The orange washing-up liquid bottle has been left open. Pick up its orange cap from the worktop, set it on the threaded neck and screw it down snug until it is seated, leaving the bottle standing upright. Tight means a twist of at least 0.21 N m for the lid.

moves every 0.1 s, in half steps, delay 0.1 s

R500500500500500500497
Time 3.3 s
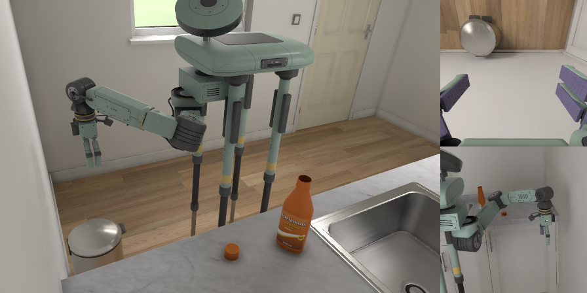C529 R398660503500600500548500412120e483618480

R508496492498488502500
R517490478496472504494
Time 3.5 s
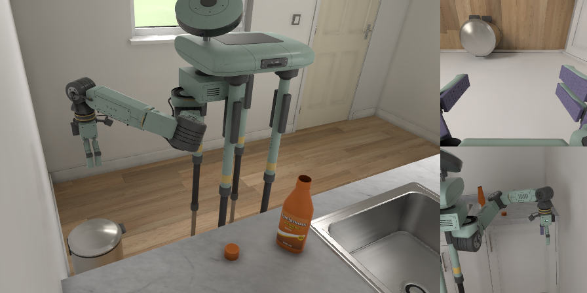C529 R399659502499600499551500414117e485618480

R531482461496450508500
R543474449494432512497
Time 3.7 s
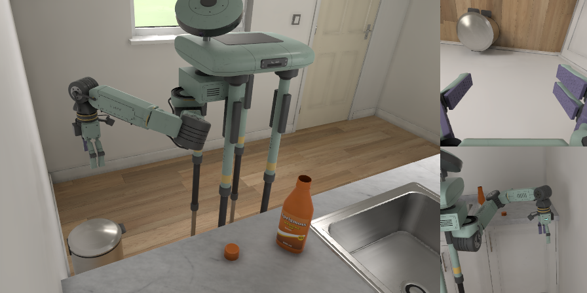C529 R402657498497600498566500425114e490617481

R550472441492422514500
R552472439492420514497
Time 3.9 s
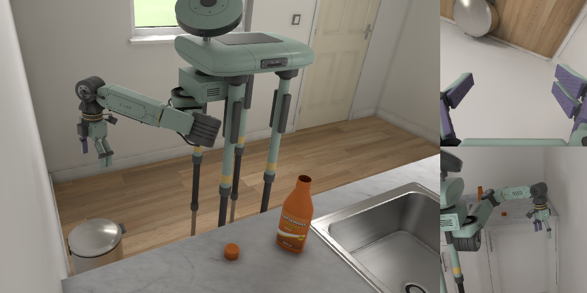C529 R408654491493599493585503448111e499614484

R552474439494420514500
R554474439494420516497e573476540
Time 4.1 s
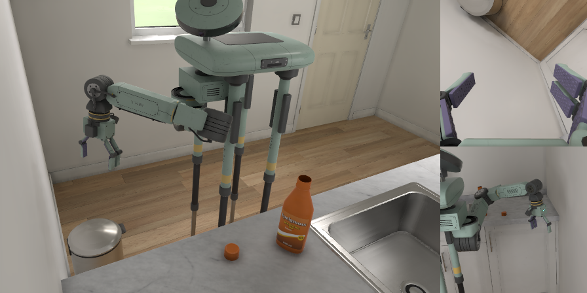C529 R413651484490599488597507476108e507612487

R556474441494420518500
R560474440497420520496
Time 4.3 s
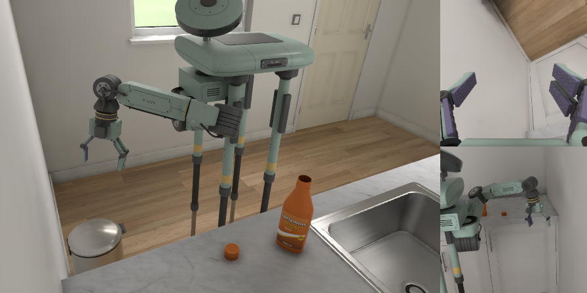C529 R420648478487598483599514506106e515610492

R560474440497422522500
R560476440495422522496e553506533
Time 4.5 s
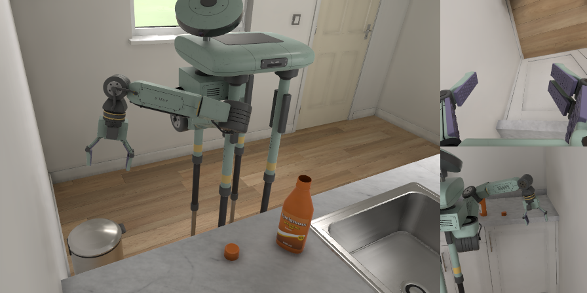C529 R426646471485596478591522535102e522609497

R562476440495420522500e547518525
R565478442497422524497e545514529
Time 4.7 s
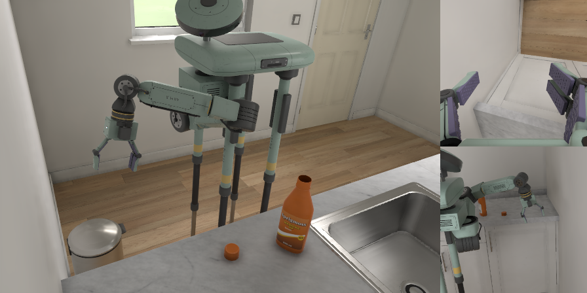C529 R433643464484594471574531560099e528611500

R565478444497424526500
R567478446495424528497
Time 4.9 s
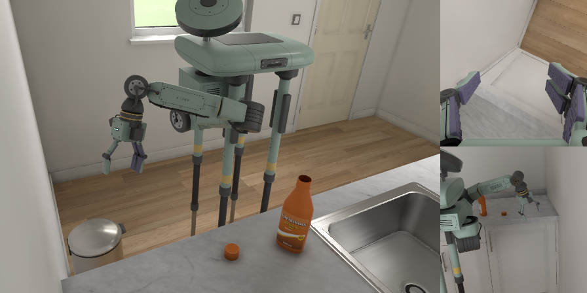C529 R440640458484593466550537578096e533611503

R571478444495424528500
R569478446495426530497
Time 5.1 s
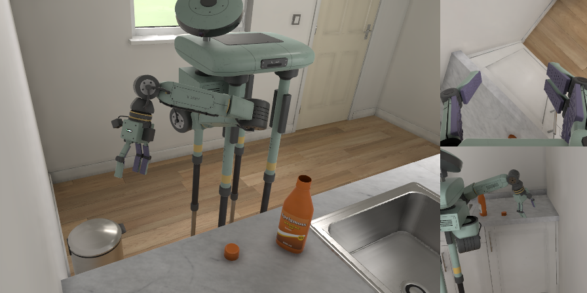C529 R448638452485590460521543588093e537611508

R573480446493424532500
R571480450493428532497
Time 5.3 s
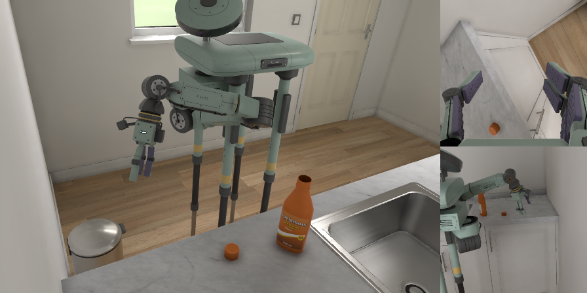C529 R456636446486587454490545589090e541611512

R575480448493428534500e529526519
R575480450491430536497e524558497
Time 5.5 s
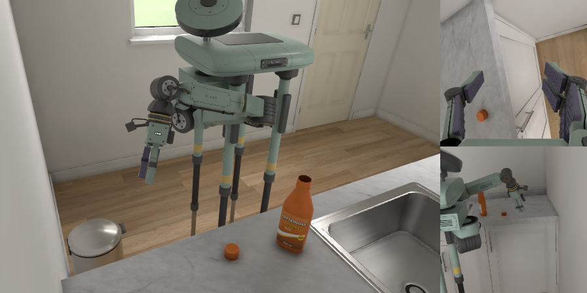C529 R464633440488585448461544581087e544613515

R577482452489430538500e520570491
R575484454489432538500e514564492
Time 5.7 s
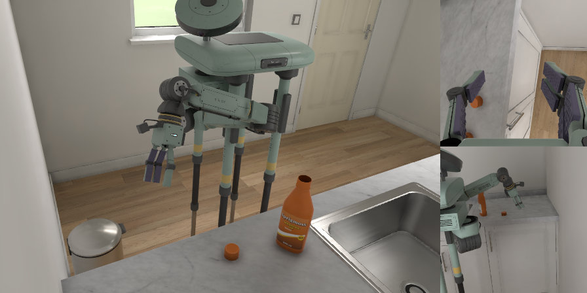C529 R472631435491581442435539565084e547621514

R579484454489430540500e510564490
R579484456487432540500e506560490
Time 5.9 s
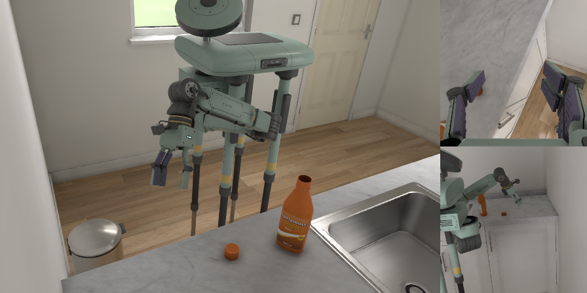C529 R481629430494578437415529543084e548628513

R575486460487436538500e504554492
R571486464487442536500e504538498
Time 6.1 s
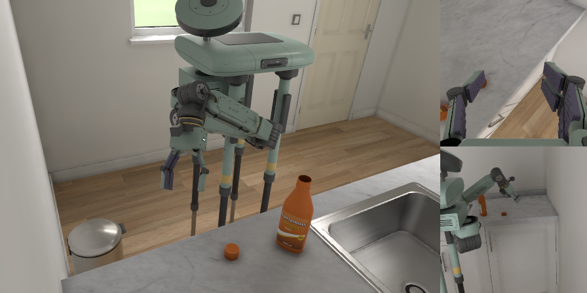C529 R490628425499574433403516520084e548635512

R557490471487454528500e502532498
R542492481491468520500e498528494
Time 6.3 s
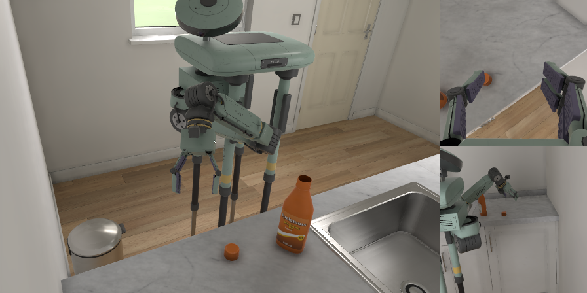C529 R497626421503571430400505501084e549638512

R520496489494484510500
hold
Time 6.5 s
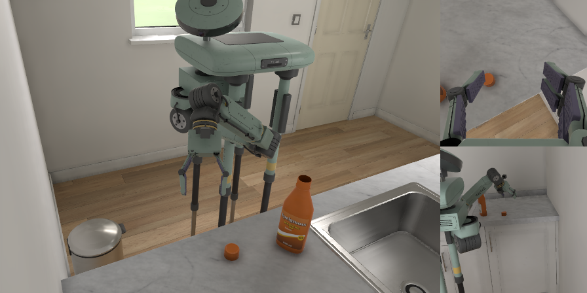C529 R499626420504570428400500494084e548640511

hold
hold
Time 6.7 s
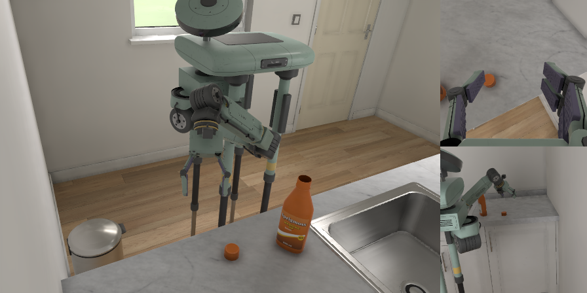C529 R499626420505569428400500494084e548640511

hold
R512510496504492500497
R526522489506484502492
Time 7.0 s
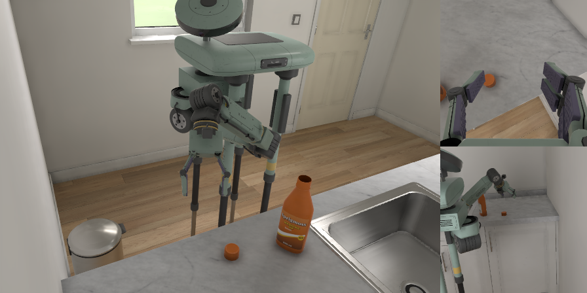C529 R499626420505570428400500493084e548640511

R536532483508480502500
R542538481510476504493
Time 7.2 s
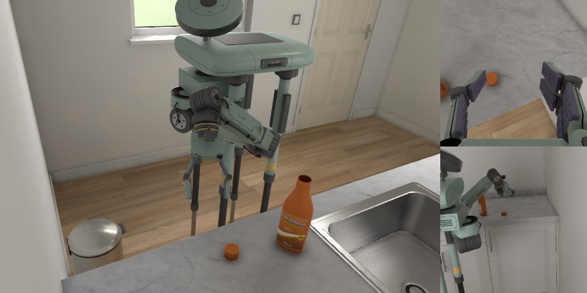C529 R503629418510572431401499486076e548640511

R544540481512474504500e500480502
R542544481512474502493e502472506
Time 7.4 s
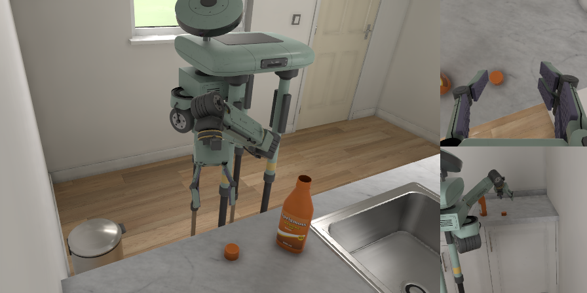C529 R508634416515575435403499476070e548639511

R542544483510474502500
R538544483510474504497
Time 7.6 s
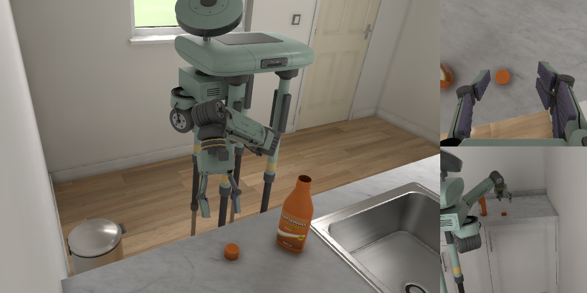C529 R512638414521578440406500467066e548637511

R526534487508480502500
R514522494506488500500
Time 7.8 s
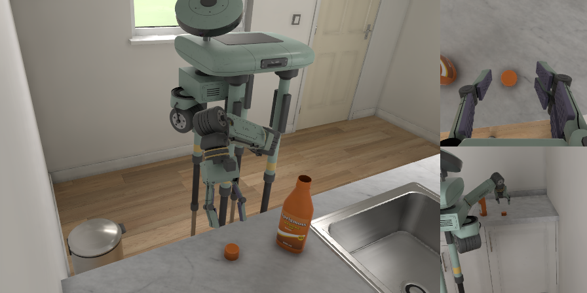C529 R516643412525580446409500458064e547638510

R506510498
hold
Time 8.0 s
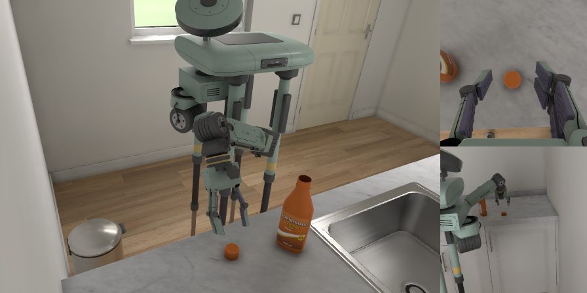C529 R517645412527581448411501455064e546638509

hold
hold
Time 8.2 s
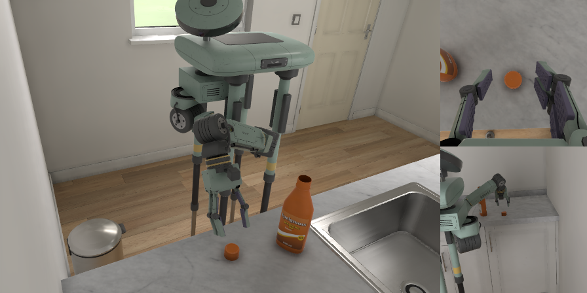C529 R517645412527581448411501455064e546638509

R502526498500500502496
R504552494498500502491
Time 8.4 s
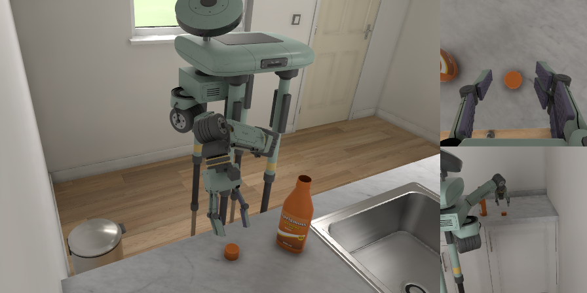C529 R517647411527581448411500455063e547639509

R506564492
R504560496500500500496
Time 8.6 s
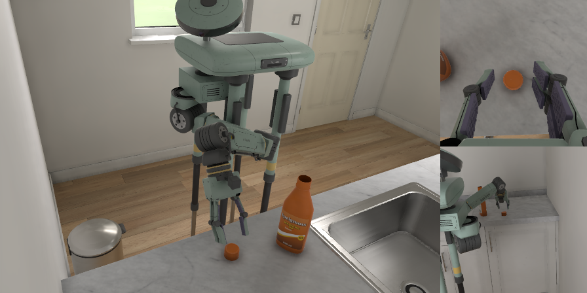C529 R518654410526581447411500455055e548643510

R500546498
R500532500
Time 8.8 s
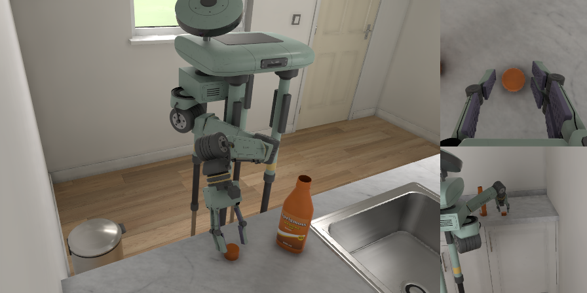C529 R518660410526581448411500455054e548646511

R500518500
R500510500
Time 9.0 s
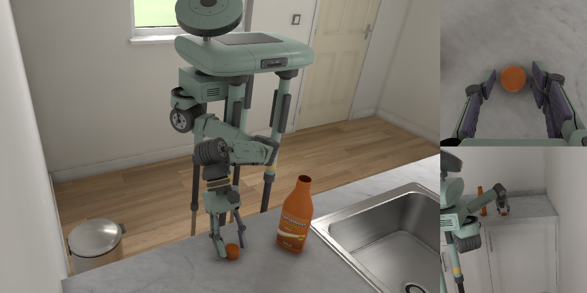C529 R518662410527581448411500455054e548648511

hold
hold
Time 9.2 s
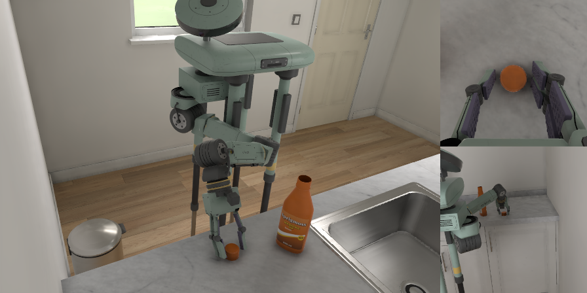C529 R518662410526581448411500455054e548648511

R500500500500500500460
R500500500500500500460
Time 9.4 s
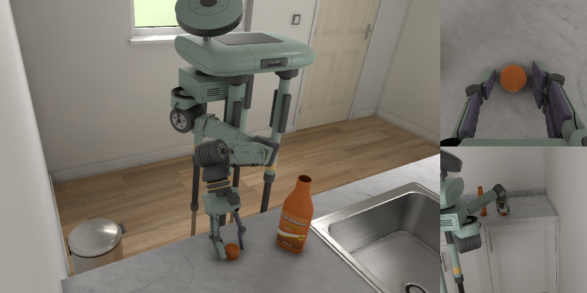C529 R518662410526581448411500455053e548648511

R500500500500500500460
R500500500500500500460
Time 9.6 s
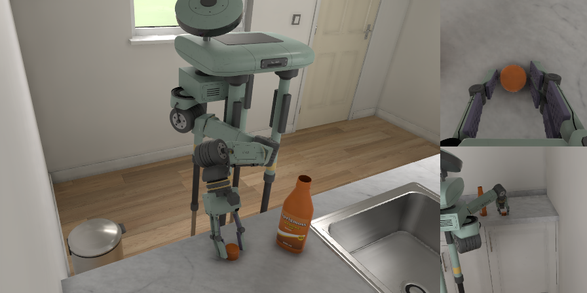C529 R518662410526581448411500455040e548648511

R500500500500500500460
hold
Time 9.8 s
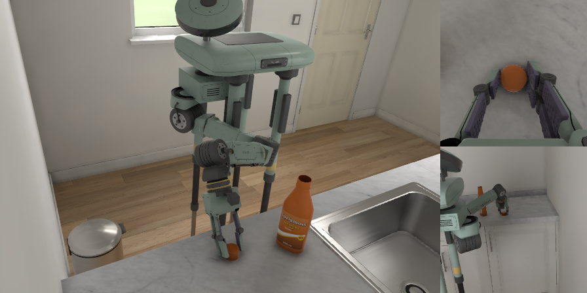C529 R518662410526581448411500455039e548648511

hold
hold
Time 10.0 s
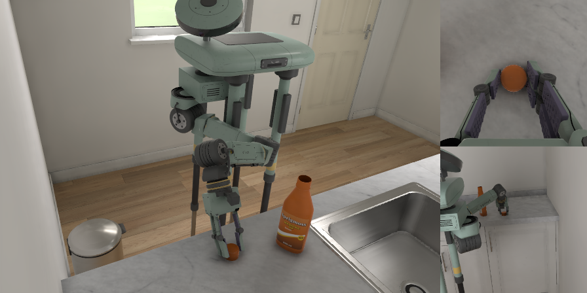C529 R518662410526581448411500455038e548648511

hold
hold
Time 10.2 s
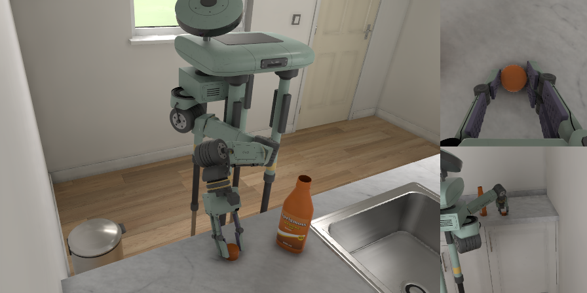C529 R518662410526581448411500455038e548648511

R502476500500496500500
R504448500500490500500
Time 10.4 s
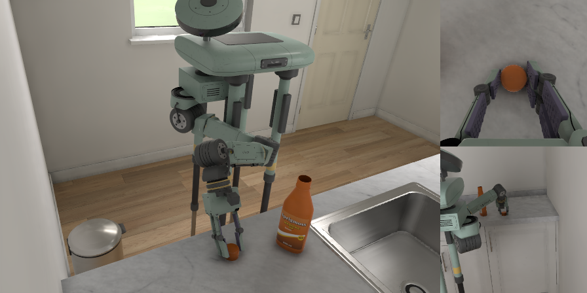C529 R518660410527581448411500454038e548647511

R508424502500486500500
R512410504500482500500e486426488
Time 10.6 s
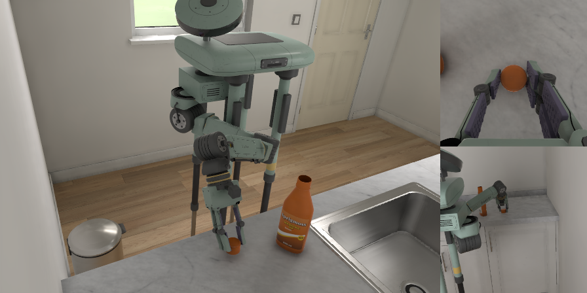C529 R519652410530581449414500449038e547642509

R518404504500482500500e488398502
R522404505500482500500e486394510
